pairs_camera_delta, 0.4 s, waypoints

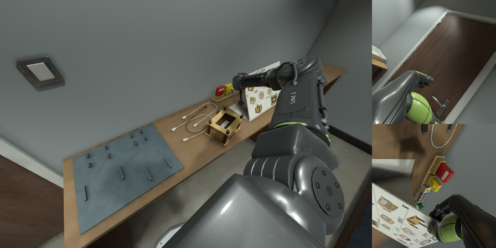R 379 -250 826, 85 -26 46, -50 -13 86, 0, tips 14 40 124, 24 53 125, 6 53 125, -10 42 56, -22 41 51. L -486 302 45, -24 -69 68, 92 7 39, 96, tips 15 12 123, 21 -106 124, 4 -106 125, -13 -107 122, -28 -104 102. Base. Head -40 45. Camera 632, 0 -70 -71

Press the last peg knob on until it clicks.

R: position x=-10 y=+5 z=-4 rotation rx=-0.1 ry=+0.0 rz=+0.4 thumb thumb_x=+3 thumb_y=+20 thumb_z=-8 index index_x=-2 index_y=-9 index_z=-4 middle middle_x=-1 middle_y=-7 middle_z=-4 ring ring_x=+0 ring_y=+0 ring_z=+0 little little_x=+0 little_y=+1 little_z=-1 | L: position x=+0 y=-1 z=+0 rotation rx=+0.0 ry=+0.1 rz=+0.0 | base forward=+0 left=+1 turn_left=+0.0 | head pan=+0.1 tilt=+0.0
